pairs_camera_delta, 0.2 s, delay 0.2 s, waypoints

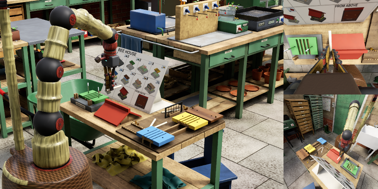R -167 -42 2317, -2 93 37, 70 28 -66, 9. Base. Camera 952, -1 -93 -37

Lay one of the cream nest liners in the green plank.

position x=-96 y=-29 z=+64 rotation rx=-0.2 ry=-0.8 rz=-1.3 grip=-1 | base forward=+1 left=-1 turn_left=+0.0
